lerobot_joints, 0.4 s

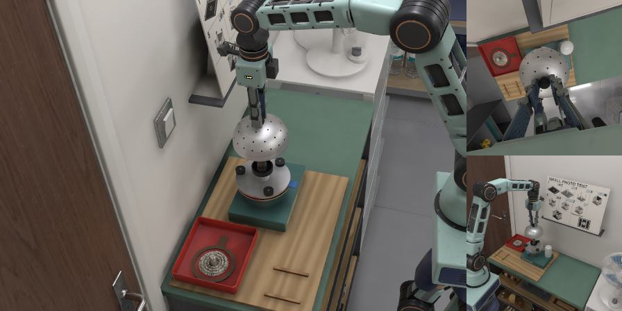R joints 3 22 -12 85 4 74 -10, 526 -110 1190, 0 -1 -100, -10 -100 1, 25. Torso joints 436. Base. Camera 257 1007 2188, 21 -68 -70, -97 -22 -8
{"j1.pos": 3.3, "j2.pos": 21.5, "j3.pos": -11.9, "j4.pos": 84.8, "j5.pos": 3.9, "j6.pos": 74.2, "j7.pos": -9.9, "grip.pos": 18, "t1.pos": 435.8, "forward.pos": 0.0, "left.pos": 0.0, "turn_left.pos": 0.0}

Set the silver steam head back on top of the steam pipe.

{"j1.pos": 3.4, "j2.pos": 21.7, "j3.pos": -11.8, "j4.pos": 85.5, "j5.pos": 4.2, "j6.pos": 73.2, "j7.pos": -10.0, "grip.pos": 0, "t1.pos": 435.9, "forward.pos": 0.0, "left.pos": 0.0, "turn_left.pos": 0.0}
